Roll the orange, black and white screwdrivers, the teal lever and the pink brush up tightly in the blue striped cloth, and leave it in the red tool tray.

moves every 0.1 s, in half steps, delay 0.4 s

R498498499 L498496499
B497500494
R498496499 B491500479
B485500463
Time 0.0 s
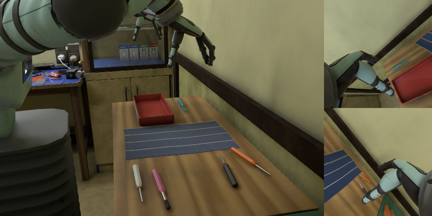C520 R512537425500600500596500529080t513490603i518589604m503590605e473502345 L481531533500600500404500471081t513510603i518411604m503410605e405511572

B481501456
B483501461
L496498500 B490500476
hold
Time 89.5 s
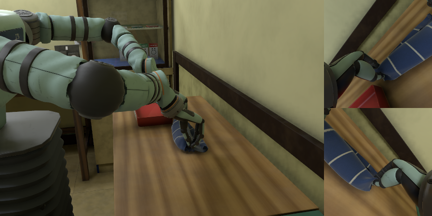C520 R515595434503600501599497515000t512532605i514543605m502538605e468534361 L508594481503600500401503484000t512471605i522461605m504459605e445522536

hold
hold
hold
hold
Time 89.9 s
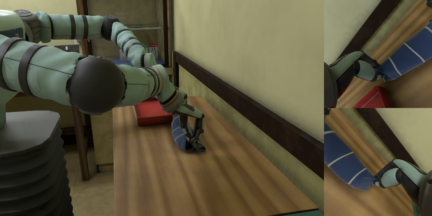C520 R514592435503600501599497515000t512532605i514543605m502538605e468532360 L507591481503600500401503485000t512471605i522461605m504459605e445520536

hold
R498474499 L498474499
R498452499e505468498 L498450499
R497438501 L497438501
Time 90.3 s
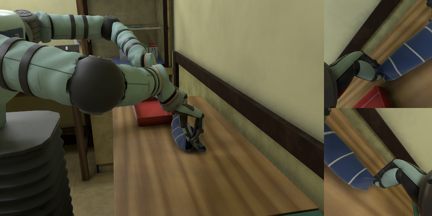C520 R514591435503600501599497515000t512532605i514543605m502538605e468532360 L507591481503600500401503485000t512471605i522461605m504459605e445520536

R493434505 L492436507
R483440523 L482440522
R473452542 L472452540
R462472559499498502500 L462474559
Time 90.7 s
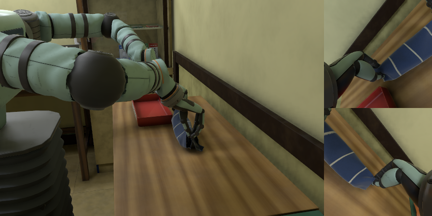C520 R515587435503600501599497515000t512532605i514543605m502538605e468529360 L508586481503600500401503485000t512471605i522461605m504459605e445517537

R454490569 L454490569499498502500e454484552
R452498572 L451498571e450488551
R453498570499498502500 L451498571501498503500e442492553
R452498569 L449498570e437490550
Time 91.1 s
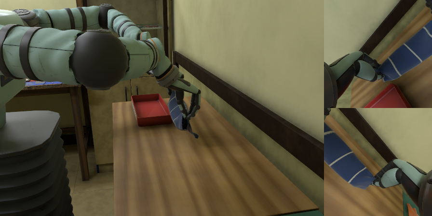C520 R511574440503600501599496515000t512532605i514543605m502538605e470522363 L504574486503600500401503485000t512471605i522461605m504459605e440510543

R452498569 L450498568
R452502569 L450500568501498503500
R453498570502498501500 L452500569
R454498569501498503500 L452500569
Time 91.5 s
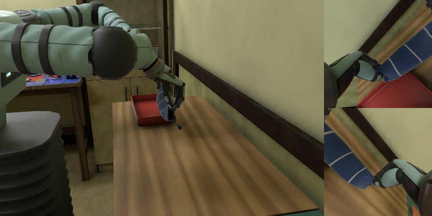C520 R502574455502600500599498517000t512532605i514543605m502538605e473522377 L494574502503600500401502483000t512471605i522461605m504459605e428507556

R453500568 L452500569499498502500
R453500568500498500500 L452498569
R453498566 L451498567501498503500
R461498556502498501500 L459498555
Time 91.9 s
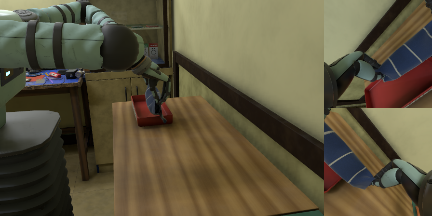C520 R491574472501600500598499517000t512532605i514543605m502538605e472522393 L483574518502600500402502482000t512471605i522461605m504459605e412504566

R470498543 L468498542
R482496520 L483498523
R494496503
hold
